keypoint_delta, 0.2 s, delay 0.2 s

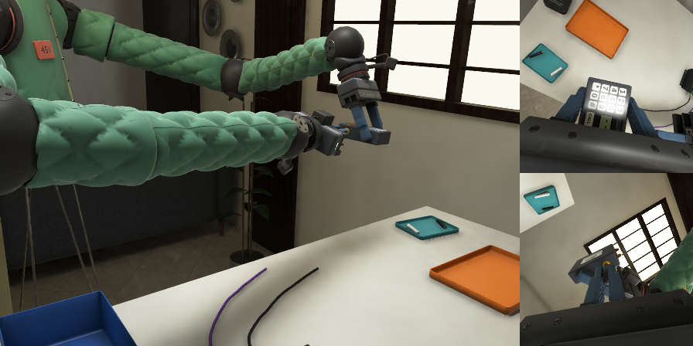R 175 206 1009, 61 12 79, -74 -29 61, 8. L 254 213 1033, 30 88 -37, -61 -12 -78, 65. Camera 1283, 1 29 96, 100 -2 0

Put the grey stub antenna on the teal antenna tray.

R496498496497491504506511493 L499500500506501508494498493
